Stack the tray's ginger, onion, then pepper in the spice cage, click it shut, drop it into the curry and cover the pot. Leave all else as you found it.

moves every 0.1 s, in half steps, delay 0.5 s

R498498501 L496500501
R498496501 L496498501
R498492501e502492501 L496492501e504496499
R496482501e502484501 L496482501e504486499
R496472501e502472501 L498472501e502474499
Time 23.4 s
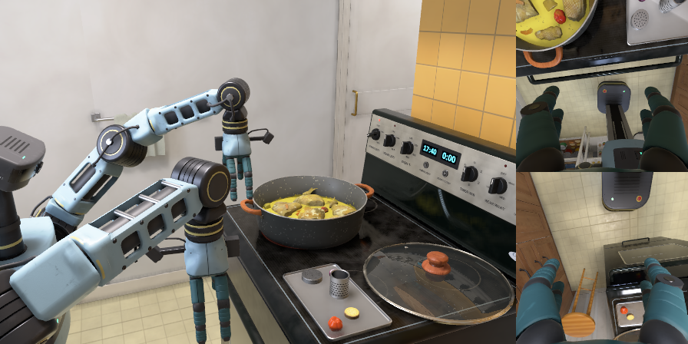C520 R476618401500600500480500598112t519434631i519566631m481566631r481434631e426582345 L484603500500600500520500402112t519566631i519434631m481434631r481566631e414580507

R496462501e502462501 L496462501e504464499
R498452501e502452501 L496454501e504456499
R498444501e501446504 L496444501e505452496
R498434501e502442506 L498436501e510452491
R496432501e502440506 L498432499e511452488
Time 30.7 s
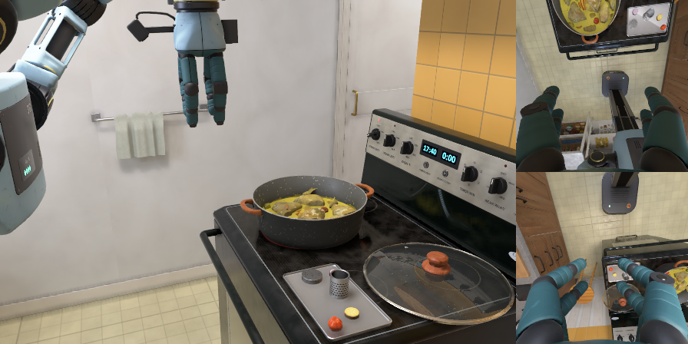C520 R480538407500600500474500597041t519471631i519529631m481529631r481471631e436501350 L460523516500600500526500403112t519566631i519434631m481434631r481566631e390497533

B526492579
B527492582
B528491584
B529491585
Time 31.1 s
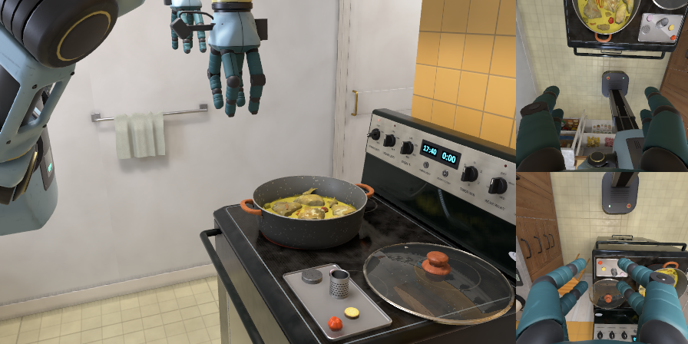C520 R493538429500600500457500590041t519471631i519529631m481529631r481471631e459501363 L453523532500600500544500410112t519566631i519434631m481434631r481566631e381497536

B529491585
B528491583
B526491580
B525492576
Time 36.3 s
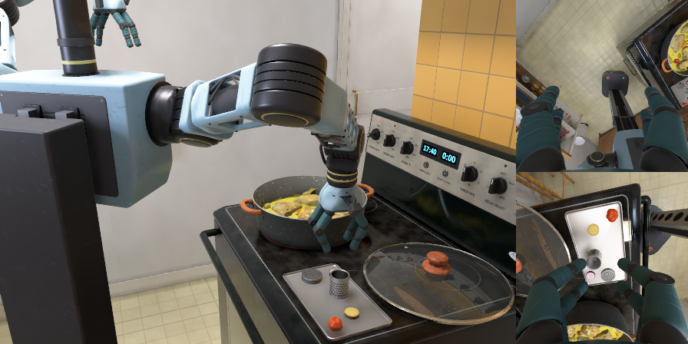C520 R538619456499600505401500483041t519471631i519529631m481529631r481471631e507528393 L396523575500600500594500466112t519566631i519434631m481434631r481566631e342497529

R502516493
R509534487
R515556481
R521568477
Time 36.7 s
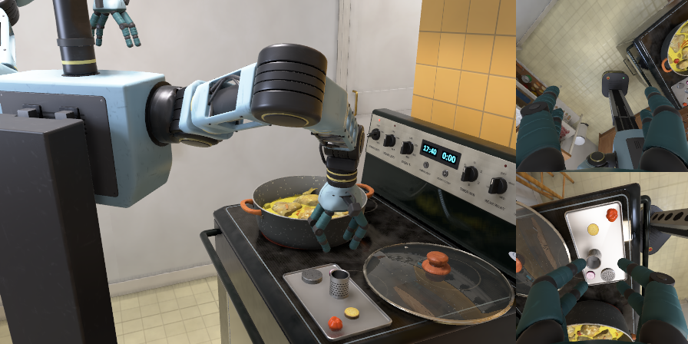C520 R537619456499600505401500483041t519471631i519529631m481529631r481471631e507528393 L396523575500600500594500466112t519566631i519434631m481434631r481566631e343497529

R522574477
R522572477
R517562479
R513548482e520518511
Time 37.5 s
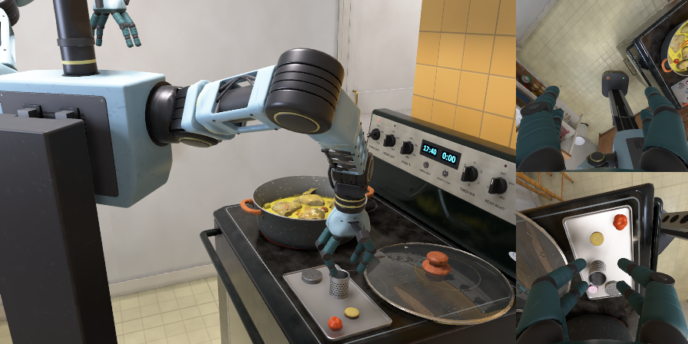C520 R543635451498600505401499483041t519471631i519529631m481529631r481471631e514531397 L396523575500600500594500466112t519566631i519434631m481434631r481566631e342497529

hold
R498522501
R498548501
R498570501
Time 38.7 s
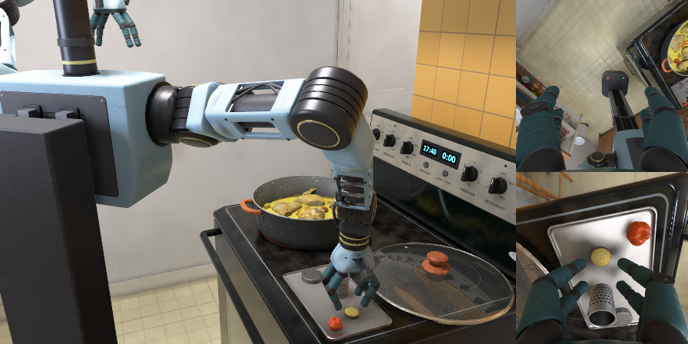C520 R544653450498600505401499483041t519471631i519529631m481529631r481471631e524539405 L396523575500600500594500466112t519566631i519434631m481434631r481566631e342497529

hold
Rt500511500i500489501m500488500r500512500
Rt500512500
Rm500489500r500511500
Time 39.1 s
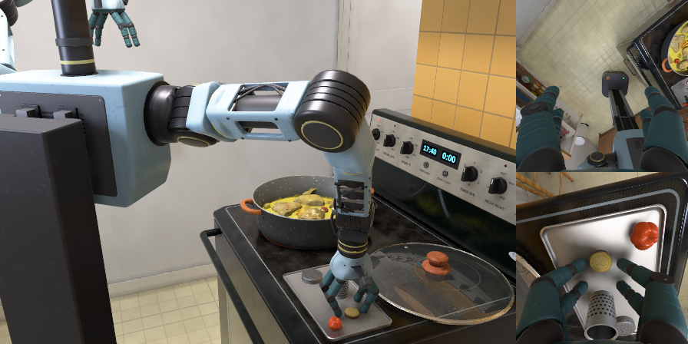C520 R544655450500600504401501483041t519470631i519527630m481529631r481471631e524539405 L395523575500600500594500466112t519566631i519434631m481434631r481566631e342497529

Rt500505500i500494500
Rt500501500i500496499m500498499r500502499
Rt500504499i500492498m500495498r500505498
hold
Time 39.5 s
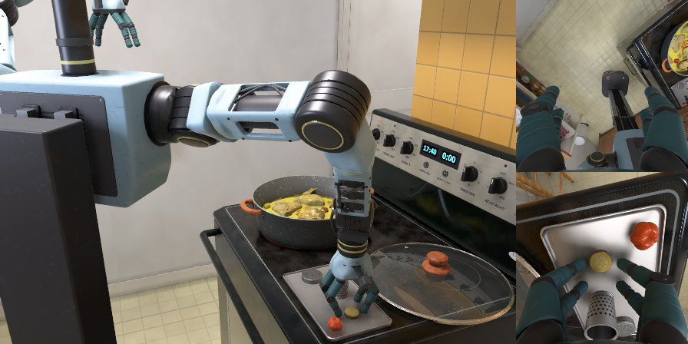C520 R544654450500600504401500483037t519474631i519527631m481524631r481476631e524539405 L395523576500600500594500466112t519566631i519434631m481434631r481566631e343497529

Rt500504499i500490498m500495499r500505499
hold
hold
R501502498
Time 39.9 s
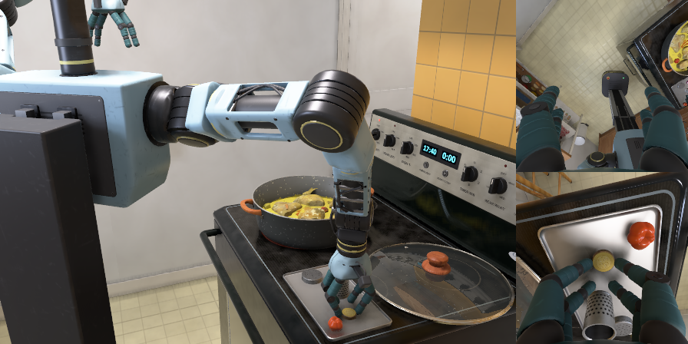C520 R543654450499600504401499483028t519481631i519525631m481517631r481483631e524540405 L395523575500600500594500466112t519566631i519434631m481434631r481566631e343497529

R501494498
R501488498
R499482498
R498474499t500505499e484492482
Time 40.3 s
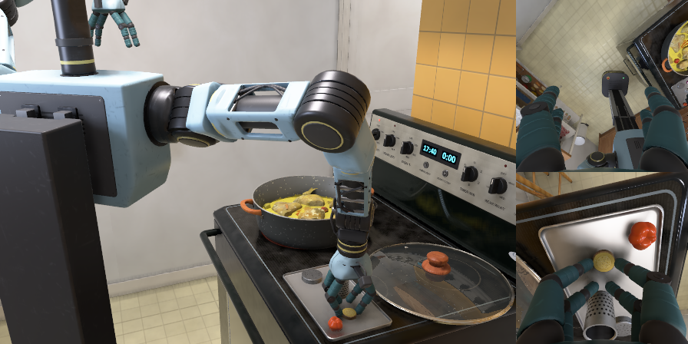C520 R543655450499600504401500483027t519481631i519524631m481512629r481488629e524540405 L395523576500600500594500466112t519566631i519434631m481434631r481566631e343497529

R496466499
R496446499
R497428503502502499500
R497420520500518500500
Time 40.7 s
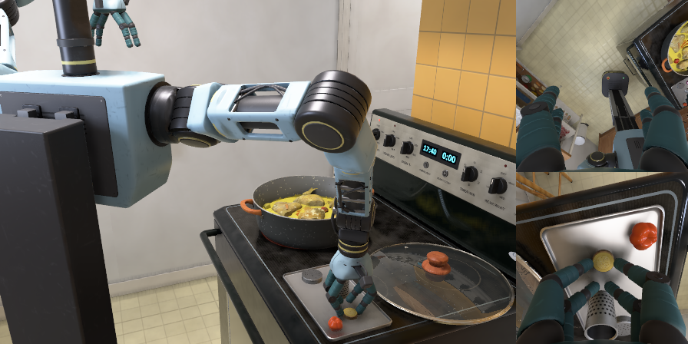C520 R544654450499600504401499483026t519481631i519523631m481511629r481489629e523539404 L396523575500600500594500466112t519566631i519434631m481434631r481566631e343497529

R496422543500538500500
R496446572500556500500
R497470590500564500500e533526526
R497490590500560500500
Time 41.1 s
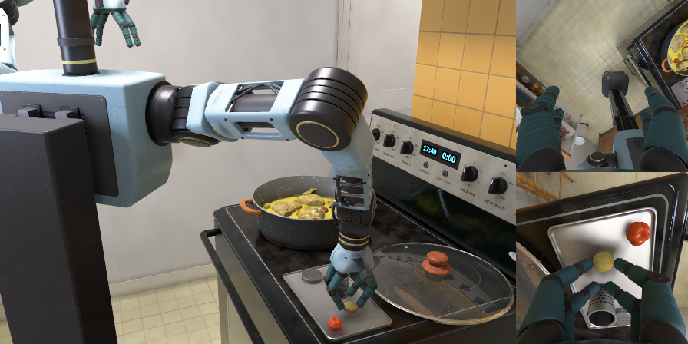C520 R544648450499600505401500483026t519481631i519523631m481511629r481489629e519536400 L396523575500600500594500466112t519566631i519434631m481434631r481566631e342497529

R498496578500550500500
R496498549502532499500
hold
R496496507502506499500
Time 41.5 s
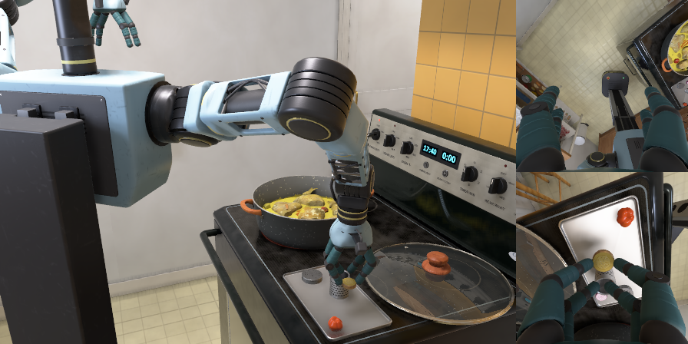C520 R544636457500600505400500504026t519481631i519523631m481511629r481489629e519535401 L396523575500600500594500466112t519566631i519434631m481434631r481566631e342497529

hold
R498498499
hold
hold
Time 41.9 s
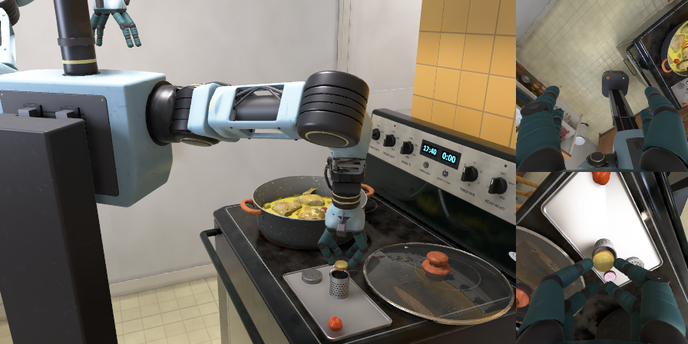C520 R544636469502600505405500530026t519481631i519523631m481511629r481489629e524539405 L396523576500600500594500466112t519566631i519434631m481434631r481566631e342497529

hold
R499500498
hold
hold
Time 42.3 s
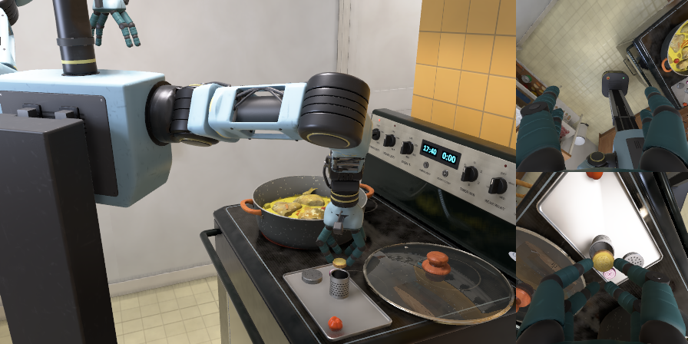C520 R543636470502600505405500531026t519481631i519523631m481511629r481489629e524539405 L396523575500600500594500466112t519566631i519434631m481434631r481566631e342497529

hold
R498512499
R497524497
R497530497
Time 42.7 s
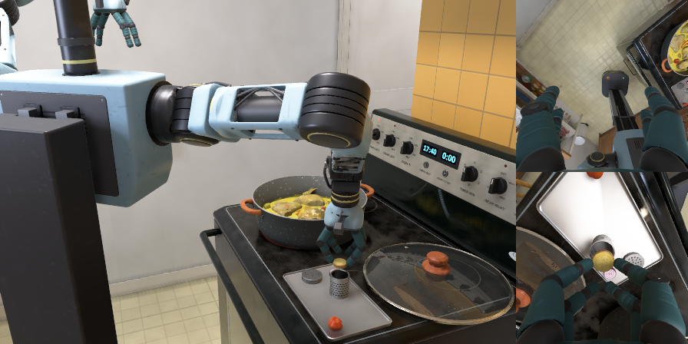C520 R544636470502600505405500531026t519481631i519523631m481511629r481489629e524539405 L396523575500600500594500466112t519566631i519434631m481434631r481566631e342497529

R497528497
hold
hold
hold
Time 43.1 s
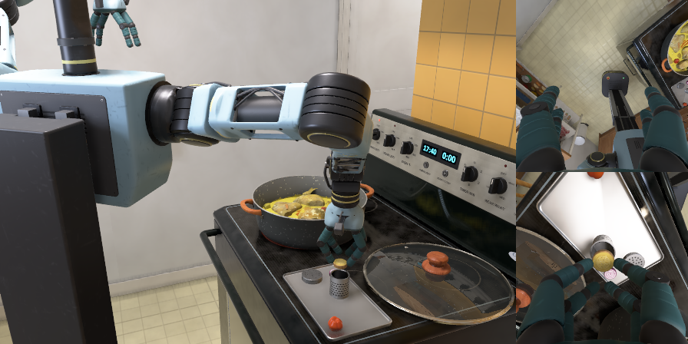C520 R544637470502600505405500531026t519481631i519523631m481511629r481489629e525540406 L396523575500600500594500466112t519566631i519434631m481434631r481566631e342497529

hold
hold
hold
hold
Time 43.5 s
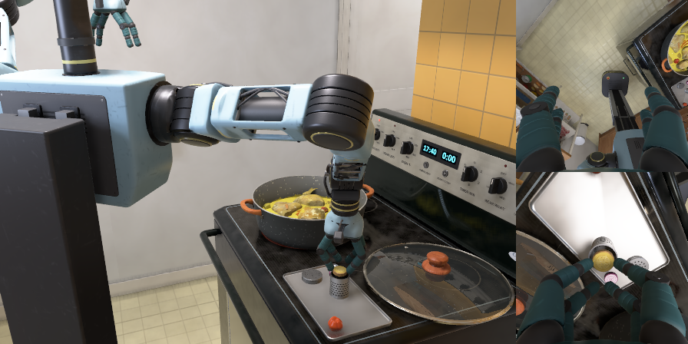C520 R544641470502600505405500531026t519481631i519523631m481511629r481489629e526540408 L396523575500600500594500466112t519566631i519434631m481434631r481566631e342497529

hold
hold
Rt500503499i500496499
Rt500501500i500501500
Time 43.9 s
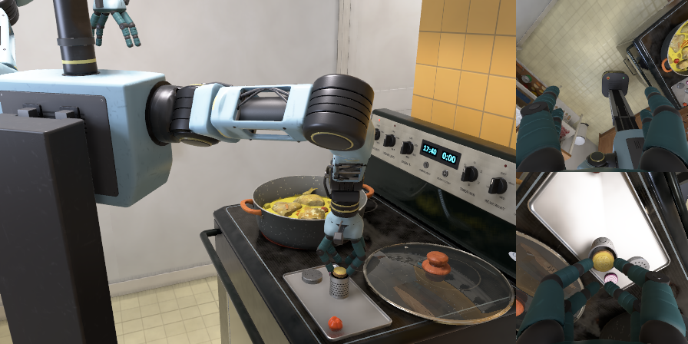C520 R544641469502600505405500531026t519481631i519523631m481511629r481489629e526540408 L396523575500600500594500466112t519566631i519434631m481434631r481566631e342497529

Rt500498500i500502500m500502500r500498500
Rt500495500i500504500m500505500r500495500
Rt500489500i500509500m500515501r500485501
Rt500491500i500508500m500515501r500485501
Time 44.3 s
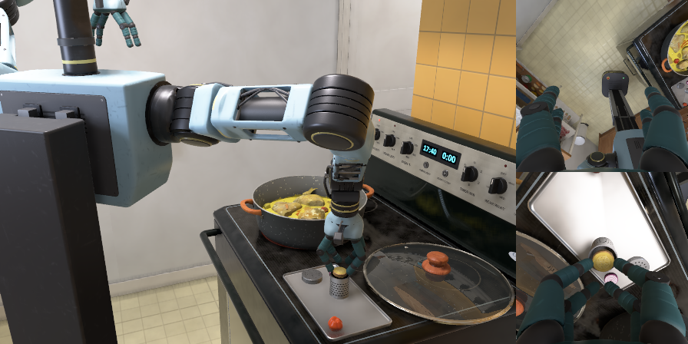C520 R544641469502600505405500531026t519481631i519523631m481511629r481489629e526540408 L396523575500600500594500466112t519566631i519434631m481434631r481566631e342497529

Rt500495500i500502500m500512501r500488501
Ri500498500m500507501r500493501
hold
hold
